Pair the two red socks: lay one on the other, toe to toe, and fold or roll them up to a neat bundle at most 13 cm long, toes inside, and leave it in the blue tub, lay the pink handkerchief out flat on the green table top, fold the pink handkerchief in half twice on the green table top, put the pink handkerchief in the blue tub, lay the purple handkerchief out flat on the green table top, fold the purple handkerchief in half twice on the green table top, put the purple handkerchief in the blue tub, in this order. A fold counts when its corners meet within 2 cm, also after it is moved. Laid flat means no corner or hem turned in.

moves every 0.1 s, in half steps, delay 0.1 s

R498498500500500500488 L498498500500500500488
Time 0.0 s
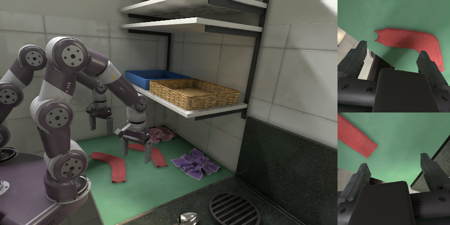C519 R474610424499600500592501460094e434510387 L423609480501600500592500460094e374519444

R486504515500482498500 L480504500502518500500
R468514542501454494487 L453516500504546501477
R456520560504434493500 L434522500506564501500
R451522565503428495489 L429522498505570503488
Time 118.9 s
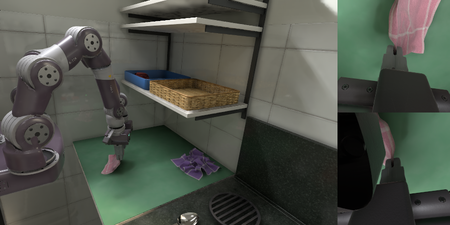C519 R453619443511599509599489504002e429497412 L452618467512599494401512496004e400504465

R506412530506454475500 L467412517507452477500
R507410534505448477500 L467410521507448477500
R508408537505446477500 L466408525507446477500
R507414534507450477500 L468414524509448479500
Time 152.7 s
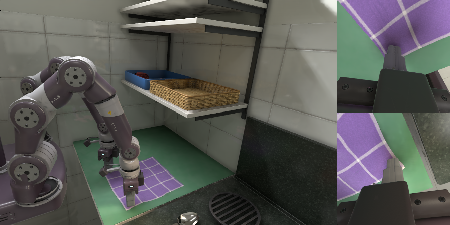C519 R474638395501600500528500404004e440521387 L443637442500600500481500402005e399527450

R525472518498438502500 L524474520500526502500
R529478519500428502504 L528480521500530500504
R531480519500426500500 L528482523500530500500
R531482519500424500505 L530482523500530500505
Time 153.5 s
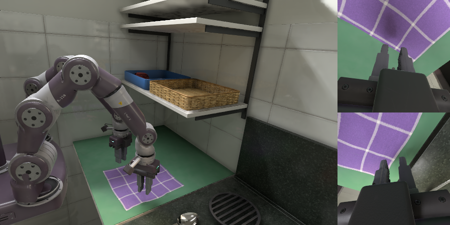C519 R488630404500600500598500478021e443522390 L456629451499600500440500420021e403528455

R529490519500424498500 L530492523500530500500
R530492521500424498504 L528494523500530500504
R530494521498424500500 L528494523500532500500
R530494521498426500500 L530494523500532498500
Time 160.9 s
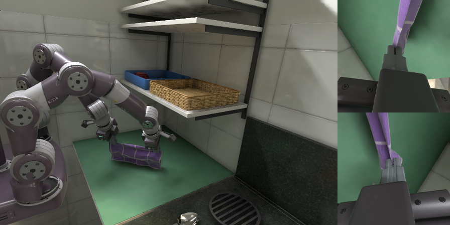C519 R492619448511589544522455586002e437528395 L442617460511589545478546414002e389518447

R484564433461500510500 L480566432459500509500
R482562433461502510500 L480564432461500510500
R482556433461502508500 L480556434461500510500
R482552433461500508500 L480552434461500510500
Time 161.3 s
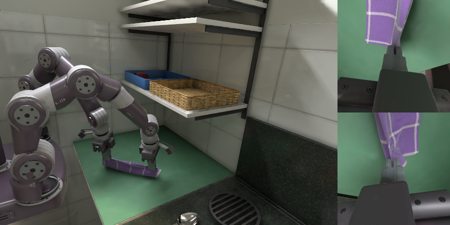C519 R489632434505598519524481595002e442530398 L439631446504598520476520405002e395522446

R483542437468500507500 L481542438468500507500
R486530444481500504500 L484530445481500504500
R488516454492500500514 L486518454489500502514
R490504469496500499500 L489506467
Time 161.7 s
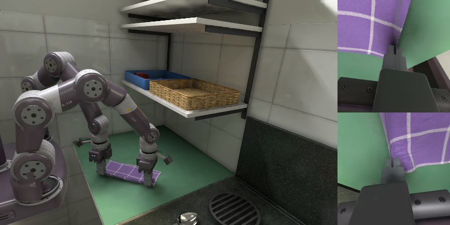C519 R486641421500600501524499597002e444532398 L435639434500600502476502403002e398525444

R492498480498500500521 L493498478498500500525
R493498484 L495496485
R492496480 L494494480
R490490469 L490490471
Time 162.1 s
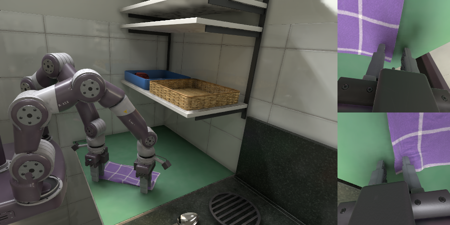C519 R485641416500600500524500597032e443531396 L434639429500600501476500403032e398525442

R489480467 L491482467
R489468475 L493468476
R489460487498510500497 L502460498498510500497
R483462494498532500500 L518464531498530500500
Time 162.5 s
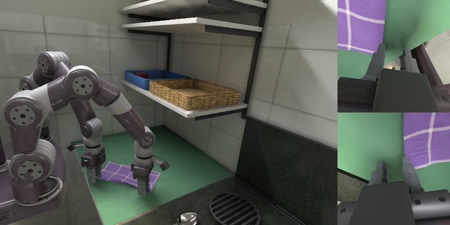C519 R483636411501600500525499597030e438527392 L433634423500600500475500403032e394522441

R474470498500552500500 L534472557500552502500
R469480499500564500500 L545482574500566502500
R465486500500572500500e479482495 L552486581500572500497e514504521
R463488502500574500500 L556488582500574498500
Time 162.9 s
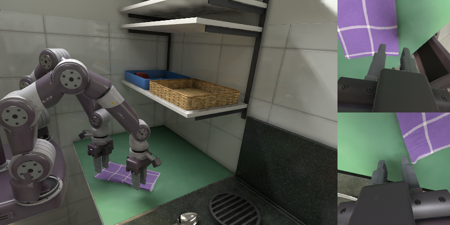C519 R478631410501600500560500580029e432523390 L441629436499600499440499420026e396522449

R461488510502574500497e482478500 L558490572500574498500e514508521
R459492518502574500500 L554492553500576500500
R457494527500574502496 L554496535500576500500
R456496533500574502500e485488511 L555498520500574498500e521516507
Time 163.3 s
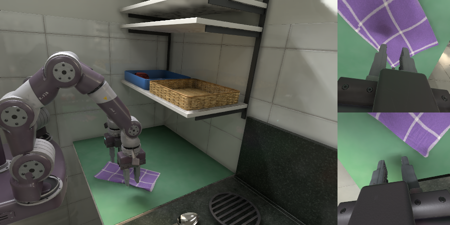C519 R470629412501600500593499537029e428520390 L453627449499600499407499463026e402526454

R454496539502576500500 L557498513500574498497
R452496541502576500500 L557496511500576500500
R460496534502560500500 L545498510500562498500
R478498518502532500500 L523500505500532498500
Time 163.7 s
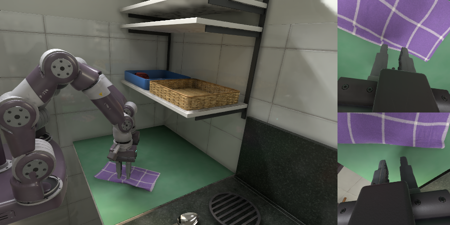C519 R461628420501600499599499484025e424518393 L465627452499600500401499516023e409531455

hold
hold
hold
hold
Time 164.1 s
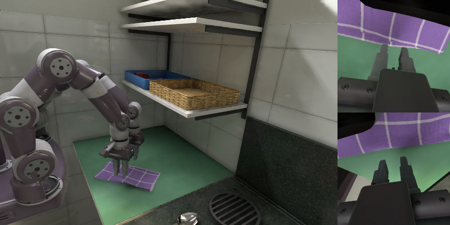C519 R459628421501600500597499476025e424518393 L467627452499600500403500524023e410532455

hold
L492534488500512500540
L487568477500522500540
L488568481500518500540
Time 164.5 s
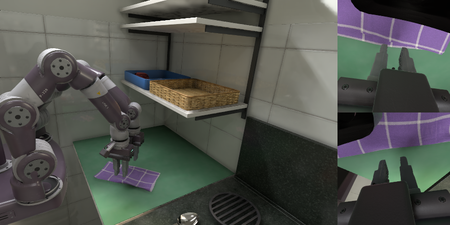C519 R459628421501600500597499476025e424518393 L466632450499600500404499530053e412535454

L492546492500508498517
L497526497
L496516499
L493508503500496500500
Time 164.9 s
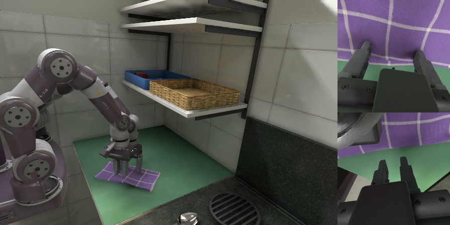C519 R459628421500600500597499476025e424518393 L465641448500600500406500535080e414537453

L489508506500490502500
L484508507500488502500
R498498502 L484504507500488502500
L487490505
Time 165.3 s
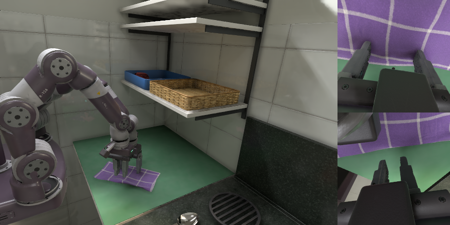C519 R460628421500600500597500476025e424518393 L464641449501600500404501530080e413536453

L493468505500496502490
L512434511500494500490
L523416515500494500460
L518440512500496500460
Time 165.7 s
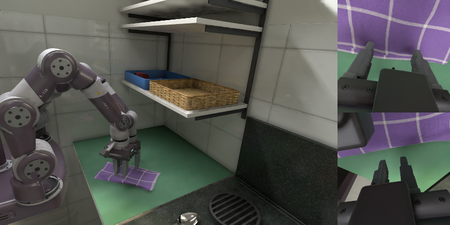C519 R459628421500600500597500476025e424518393 L465632451500600500403500525056e410532455

L505478505500498502484
hold
L498498500
hold
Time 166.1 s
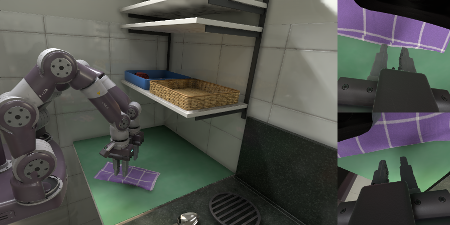C519 R459628421500600500597499476025e424518393 L467627452499600500403499524025e409532455

hold
hold
hold
R495534513500502502516e527512526 L495532503483502504516
R492568525502504502519e546528549 L491562504465506509520
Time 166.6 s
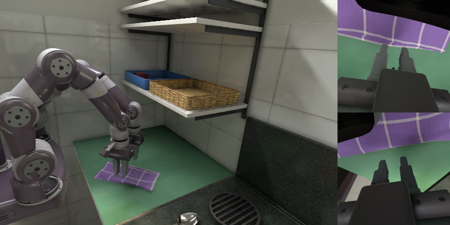C519 R459629421501600500597499476025e426519395 L467627452499600499403500524025e411533456

R494570525e543532546 L492566507468504507500
R497550516e528526531 L495550503483502504500
R495528503e518516518 L494528499494502501500
R497516497 L495514497
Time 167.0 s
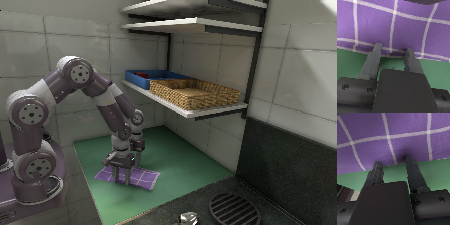C519 R459642426499600500597501474044e433524402 L466640453494598481404499527045e416540461

R497508497 L496508499
hold
hold
R496510499 L496508499
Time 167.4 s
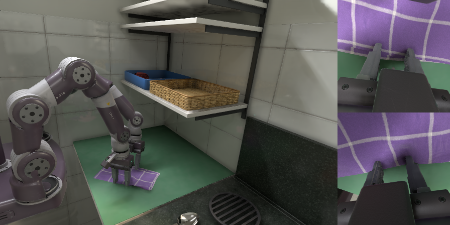C519 R459642426500600501597500474044e433524402 L466640453495598480404501528045e416540461

R497510497498500500490 L496510499500500502490
R497510497498500500490 L496508499
R498508500498500500490 L496508499500500502490
R498510498498500502490
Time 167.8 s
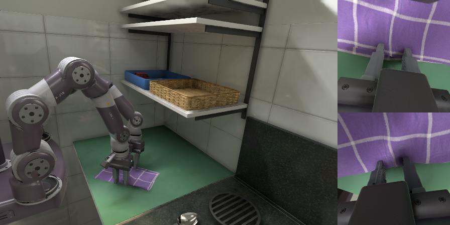C519 R458642426500600500597500474026e433524402 L466640453495598480404501528028e416540461

R500510498498500502490 L496510499500500502490
R498510498500500500490 L498508500
R498508498500500500492 L498508500500500502490
R498510498
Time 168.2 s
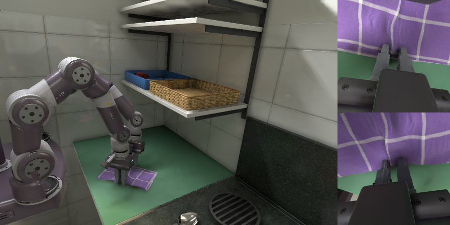C519 R459642425501600501597500474009e433524402 L466640452495598480404501528010e416540461

R496510499 L496510501500500502495
L496508501500500502495
R496508499
R496506499 L494506501
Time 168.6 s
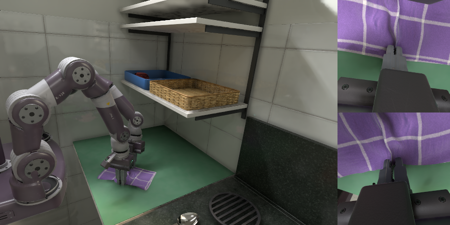C519 R459642425501600501597500474009e433524402 L466640452495598480404500528003e416540461

L494504501
R496504499498500502495 L494502501
R496498499 L494498501502500500500
R495482497 L495484503515498497500
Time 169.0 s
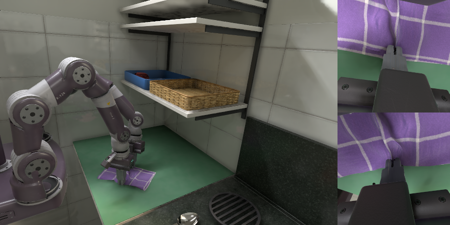C519 R459642425500600500597500474002e433524402 L466640452495598480404500528003e416539461

R495466495500502500500 L497470503526498493500
R495472495 L498474500522500495500
R497488497 L498488500
L502498502502500498500
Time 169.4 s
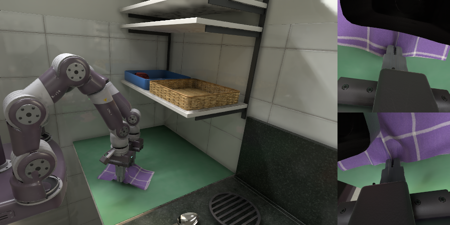C519 R458637425500600500596500473002e430522399 L465636452498600493404499527003e413536457

hold
hold
hold
hold
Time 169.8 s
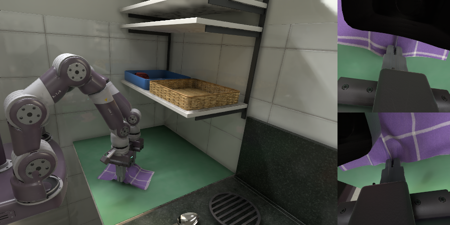C519 R458637425500600500596500473002e430522399 L466636453498600493404500527003e413535457

hold
L498500502
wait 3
R498494500 L498494500
R498484500e498486500 L498484500e502486500
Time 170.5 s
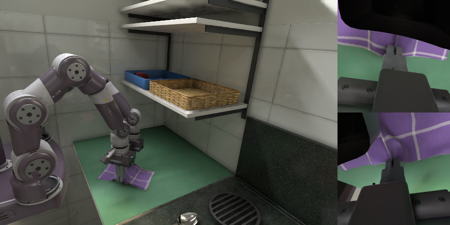C519 R458637425500600500596500473002e430521399 L466636453498600493404500527003e413535457

R496468499e500470500 L498468502e502470500
R498454500e498456500 L498454502e500458500
R498444500e495452497 L498444502e498454502
R498446500e495452497 L498446500e498454500
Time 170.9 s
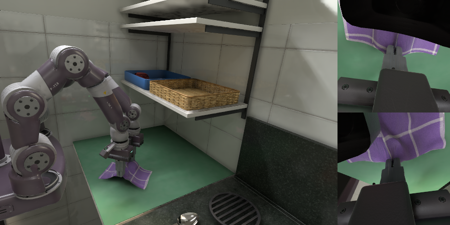C519 R458628425500600500596500473002e429513399 L466627453498600493404500527003e412527457

R498456500e500456500 L498454500e502458500
R498460500e503458503 L498460500e502460500
R498456500e502456502 L498458502e502458500
R498454500e500454500 L498454502e502456500
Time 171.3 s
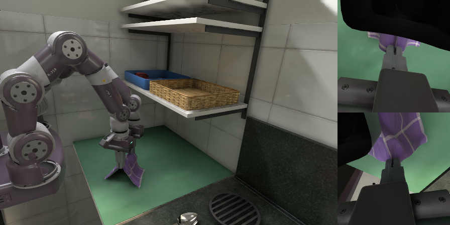C519 R458619425500600500596500473002e429504399 L466617453498600493404500527003e412518457

R498458500e502458502 L498458500e504458501
R496472499e507466508 L498470500e506468499
hold
L498498502
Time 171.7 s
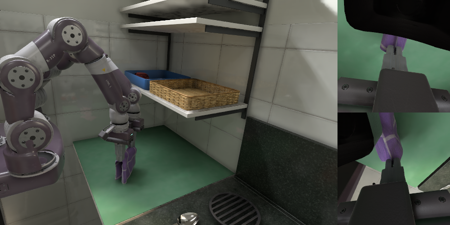C519 R458613425500600500596500473002e430497400 L466611453498600493404500527003e413511457

R498498500
hold
hold
hold
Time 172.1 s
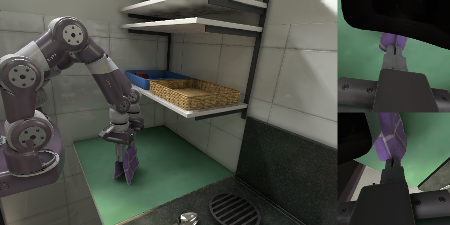C519 R458613425500600500596500473002e430497399 L466611453498600493404500527003e413511457

hold
hold
hold
R484490497501480506500 L467490499501480506500
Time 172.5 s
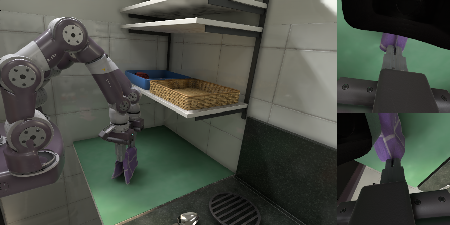C519 R458613425500600500596500473002e430497399 L466611453498600493404500527003e413511457

R473482494499462512500 L435482496501462513500
R465478492501454515500 L419478494500454516500
R464480494501454515500 L419480494500452516500
R466484497499456514500 L423482495500454516500
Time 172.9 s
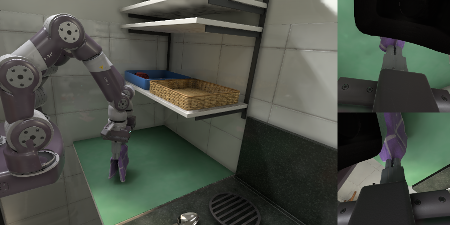C519 R452609423490600499599510504002e428495397 L451608452491599491401490496003e406505457

R470488497497458516500 L426486494500456516500
R471494500497460516500 L428492492498458516500
R471498502495462513500 L433496489497460516500
R469498501495462511500 L433496489495462515500
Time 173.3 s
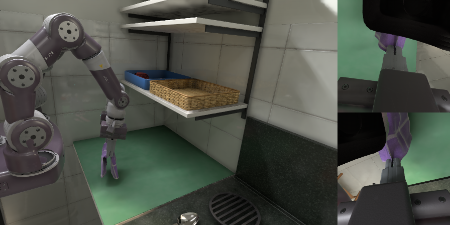C519 R446608423481598492592520532002e428496399 L437607450484598486408480467003e399500458

R471498502495462511500 L435498490495464513500
R481506504495468511500 L446506492495468511500
R490516506496476509500 L466514498496474509500
R508528512 L492526508499486506500
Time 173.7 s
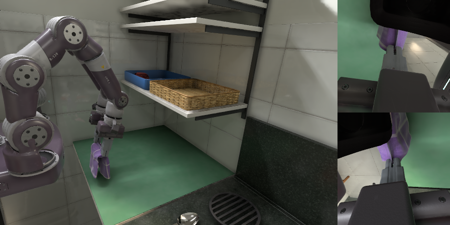C519 R442609424476596484580528552002e429498404 L427608449481596478419472448003e396499460

R521538515 L513538515
R536546520503500497500 L530546523502500498500
R545550526504500491500 L539550529506500493500
R550550532507500487500 L546552535508500490500
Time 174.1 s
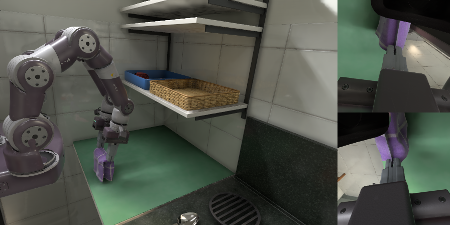C519 R449619429478596485580527554002e436504411 L433617453482596479420473446003e404505462

R552550532507500485500 L547552537509500488500
R554550533507502485500 L549550538509500488500
R556550533509502486500 L551550538509502488500
R556546533510502484500 L551548538511502486500
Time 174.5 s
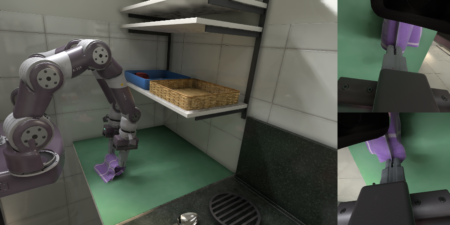C519 R460629437486599491582517555002e443513416 L444628460490598484418483445003e412514465

R556542533510500482500 L549544538514500485500
R556538533513500480500 L549540538514500483500
R554534533513502480500 L547536537512500482500
R549526529507502485500 L544528534509500488500
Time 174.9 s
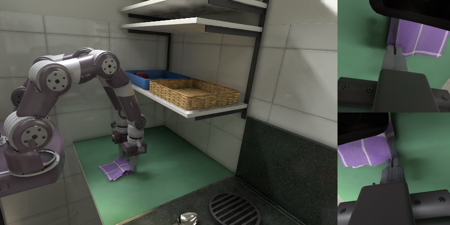C519 R471638444498600499583503556002e448520420 L455637468502600492417497444003e417521467

R542516524504502493514 L536518531505500495513
R533506518 L526506522
R522500511500500498522 L519498515502500498516
R514496509 L512496509
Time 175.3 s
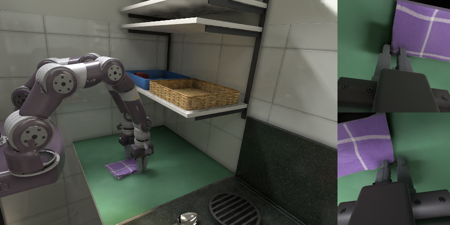C519 R478640449500600500583500556032e451524422 L462639473504600494417500444032e420525469

R509492506500500498503 L509494506500500500504
R503476503501502496500 L505476503503500497500
R498458500504502493523 L498458500504500493522
R487450493506500491500 L488450491506500491500
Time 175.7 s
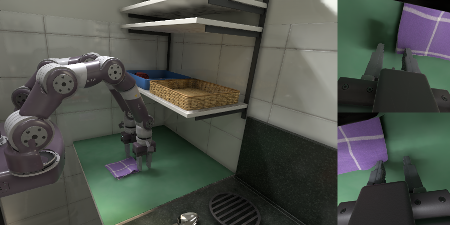C519 R479636449503600501583497556058e449521420 L463635474506600495417502444058e418522469

R482454490506500493500 L482454488506500493500
R487472493503500495500 L488472491
R497490497
L500500502500500500500
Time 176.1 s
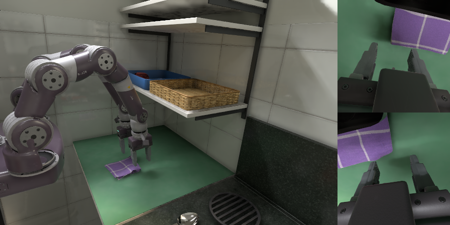C519 R477629448507600504583492556058e445515417 L461628472509600498417507444058e414516467

hold
R496498499
hold
hold
